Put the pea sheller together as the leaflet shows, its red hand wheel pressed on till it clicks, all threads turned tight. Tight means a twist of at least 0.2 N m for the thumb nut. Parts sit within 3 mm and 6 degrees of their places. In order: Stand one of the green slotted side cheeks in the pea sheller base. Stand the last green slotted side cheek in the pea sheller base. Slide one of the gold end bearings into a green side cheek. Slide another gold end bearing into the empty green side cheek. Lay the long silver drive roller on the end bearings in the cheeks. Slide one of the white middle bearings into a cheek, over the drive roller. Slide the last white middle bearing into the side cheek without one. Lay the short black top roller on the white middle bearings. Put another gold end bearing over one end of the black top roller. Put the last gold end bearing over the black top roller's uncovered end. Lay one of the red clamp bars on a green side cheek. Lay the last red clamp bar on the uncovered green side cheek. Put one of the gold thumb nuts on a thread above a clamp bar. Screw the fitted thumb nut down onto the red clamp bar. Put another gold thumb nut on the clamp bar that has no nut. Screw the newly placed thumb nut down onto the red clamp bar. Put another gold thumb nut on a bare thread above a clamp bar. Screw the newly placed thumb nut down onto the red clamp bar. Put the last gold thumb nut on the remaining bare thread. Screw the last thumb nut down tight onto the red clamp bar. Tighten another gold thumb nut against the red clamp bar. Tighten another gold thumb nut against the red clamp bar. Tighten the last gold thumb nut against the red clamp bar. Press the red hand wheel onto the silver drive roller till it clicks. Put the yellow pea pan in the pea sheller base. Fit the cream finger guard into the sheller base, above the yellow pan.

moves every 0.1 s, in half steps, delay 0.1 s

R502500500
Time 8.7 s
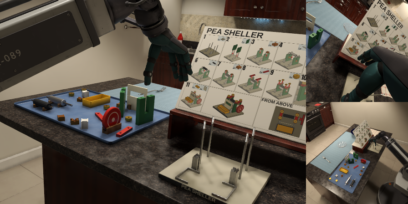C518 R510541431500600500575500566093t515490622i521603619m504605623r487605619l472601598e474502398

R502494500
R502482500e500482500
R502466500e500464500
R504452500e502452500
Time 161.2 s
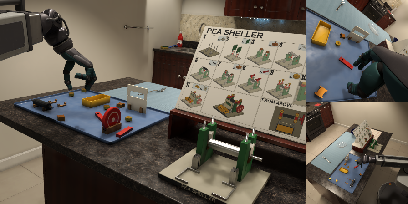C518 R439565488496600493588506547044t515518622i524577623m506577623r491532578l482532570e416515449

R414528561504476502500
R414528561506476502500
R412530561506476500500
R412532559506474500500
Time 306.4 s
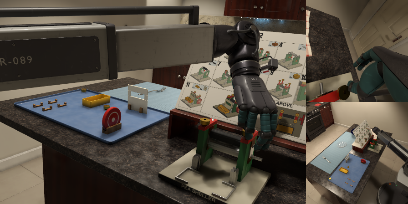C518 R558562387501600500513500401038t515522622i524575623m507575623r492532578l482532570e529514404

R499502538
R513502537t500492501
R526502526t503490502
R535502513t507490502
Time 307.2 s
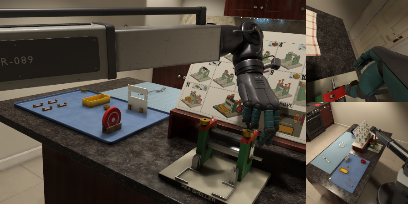C518 R564562392500600500513500401048t518512623i524575623m507575623r492532578l482532570e533514410

R489500467t500507499
R478500476t497505499
R473500492t496502499
R473500508t496500500
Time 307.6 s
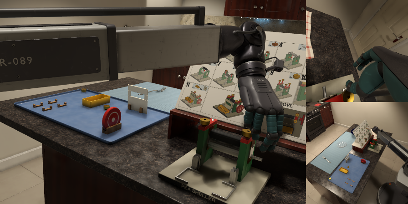C518 R561562386500600500513500401040t519520622i524575623m507575623r492532578l482532570e532514404

R478500524t497499500
R485502533t497497501
R499502538t498495501
R513502537t499492501
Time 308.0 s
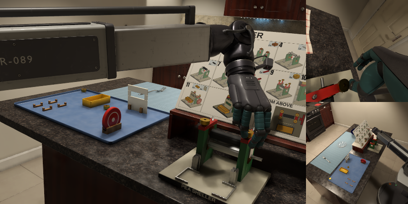C518 R557562390501600500513500401034t513526621i524575623m507575623r492532578l482532570e527514407

R528502526t502491501
R537502513t506491501
R538502495t510496501
R532502477t511502501
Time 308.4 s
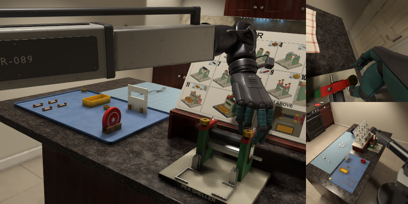C518 R561562395500600500513500401046t509514622i524575623m507575623r492532578l482532570e531514411

R519500464t508505500
R505500460t503508499
R489500467t500507499
R478500478t498506499
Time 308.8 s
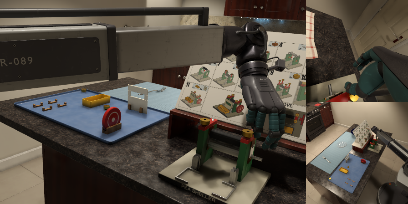C518 R564562388500600500513500401043t520518622i524575623m507575623r492532578l482532570e534514407

R471500494t497502500
R471500508t496500500
R478500522
R487502533t496496500
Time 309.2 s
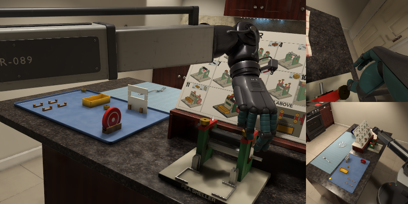C518 R558562387501600500513500401037t517523622i524575623m507575623r492532578l482532570e528514404

R501502538
R511502537t500492501
R514502523t503491502
Rt507492502
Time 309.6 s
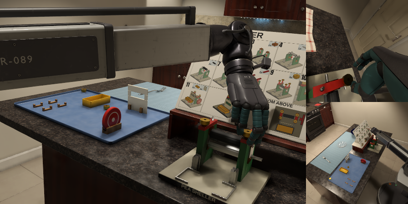C518 R558562394500600500513500401038t509522621i524575623m507575623r492532578l482532570e528514410

Rt508496501
Rt508499501
hold
Rt506503500
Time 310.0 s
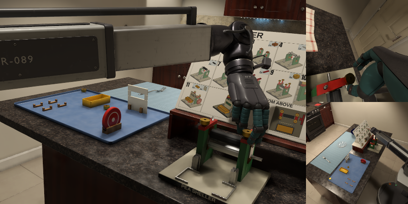C518 R558562394500600500513500401046t513514623i524575623m507575623r492532578l482532570e528514411

Rt506505500
Rt505506499
Rt505507499
Rt505508499
